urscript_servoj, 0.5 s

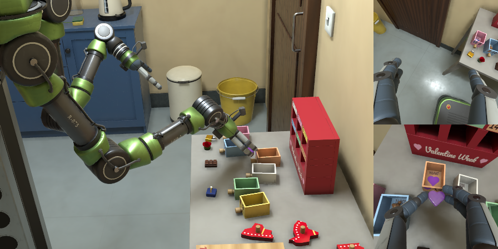R joints -26 17 84 18 -58 92, 666 40 68, 65 -12 -75, 3 -98 19, 29, tips 0 -24 145, 12 21 146, -12 24 147. L joints 55 -11 139 63 -115 67, 387 395 201, 63 13 -77, 20 -98 0, 126, tips 0 75 145, 12 -74 147, -12 -74 147. Torso joints 586. Base. Camera 309 -1229 920, 10 86 -50, 99 -15 -6
servoj([-0.4607, 0.3047, 1.4587, 0.3175, -1.0179, 1.6142]) # right
rq_move(196) # right
set_thumb([0.000, -0.024, 0.145]) # right
set_index([0.012, 0.021, 0.146]) # right
set_middle([-0.012, 0.024, 0.147]) # right
servoj([0.9559, -0.1874, 2.4222, 1.0940, -2.0091, 1.1762]) # left
rq_move(0) # left
set_thumb([0.000, 0.075, 0.145]) # left
set_index([0.012, -0.074, 0.147]) # left
set_middle([-0.012, -0.074, 0.147]) # left
set_torso([0.586])
set_base([0.000, 0.000, 0.0000])

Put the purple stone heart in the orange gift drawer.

servoj([-0.4494, 0.3394, 1.4216, 0.3316, -1.0199, 1.5947]) # right
rq_move(226) # right
set_thumb([0.000, -0.022, 0.145]) # right
set_index([0.012, 0.022, 0.146]) # right
set_middle([-0.012, 0.020, 0.146]) # right
set_base([0.000, 0.000, 0.0002])
